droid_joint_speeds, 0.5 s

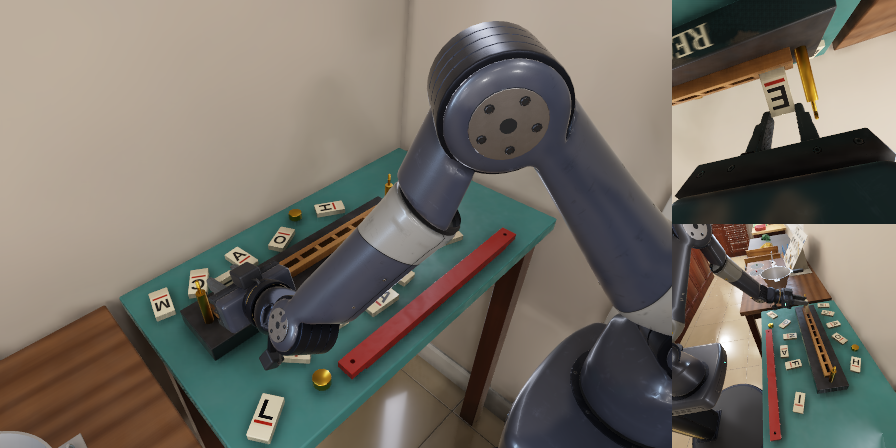R joints -44 51 93 63 -48 -34, 588 301 112, 94 -2 -34, 2 100 0, 33. Torso joints 519. Camera 83 506 626, 59 -52 -62, -68 -73 -3

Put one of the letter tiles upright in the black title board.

[0.00, 0.04, 0.00, -0.03, -0.02, 0.04, 0.80, 0.000]
